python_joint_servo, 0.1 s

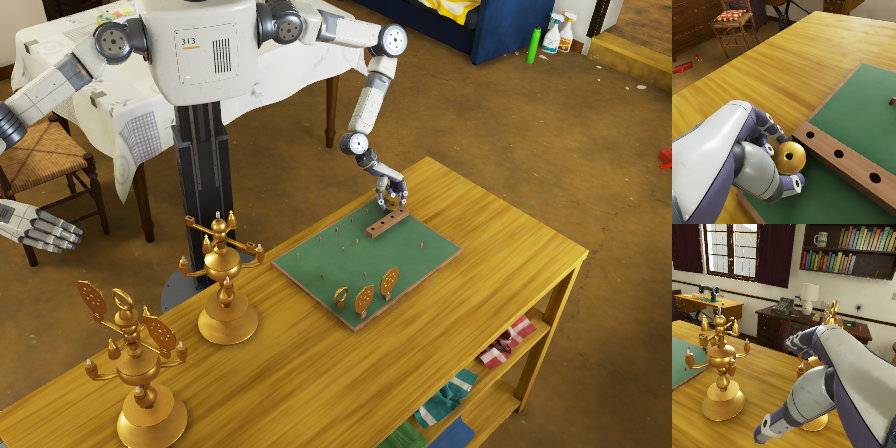R joints 32 63 -13 69 129 -76 -40, 550 -426 1178, 2 69 -72, 79 44 44, 96, tips 15 -12 123, 21 106 124, 4 106 125, -13 107 122, -28 104 102. L joints -5 75 -54 111 -8 -66 169, 353 476 846, 47 -7 -88, -14 -99 0, 26, tips 16 -18 124, 15 -73 126, 7 -44 74, -10 -40 66, -22 -39 59. Torso joints 844. Base. Camera 1721 -324 2156, -68 31 -66, 38 93 4
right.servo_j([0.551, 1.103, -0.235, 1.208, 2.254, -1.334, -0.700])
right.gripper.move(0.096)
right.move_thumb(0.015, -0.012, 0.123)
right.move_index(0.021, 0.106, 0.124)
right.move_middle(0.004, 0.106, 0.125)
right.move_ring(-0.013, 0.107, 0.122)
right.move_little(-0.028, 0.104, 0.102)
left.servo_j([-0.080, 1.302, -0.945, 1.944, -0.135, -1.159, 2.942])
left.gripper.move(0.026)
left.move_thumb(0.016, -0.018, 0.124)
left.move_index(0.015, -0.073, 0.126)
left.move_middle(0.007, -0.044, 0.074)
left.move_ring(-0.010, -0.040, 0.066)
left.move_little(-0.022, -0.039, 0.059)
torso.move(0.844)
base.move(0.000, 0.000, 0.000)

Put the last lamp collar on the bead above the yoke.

right.servo_j([0.551, 1.103, -0.235, 1.207, 2.254, -1.334, -0.701])
left.servo_j([-0.080, 1.311, -0.943, 1.958, -0.129, -1.166, 2.941])
left.gripper.move(0.009)
left.move_thumb(0.016, -0.027, 0.123)
left.move_index(0.017, -0.059, 0.124)
left.move_middle(0.007, -0.044, 0.071)
left.move_ring(-0.010, -0.040, 0.063)
left.move_little(-0.021, -0.039, 0.056)
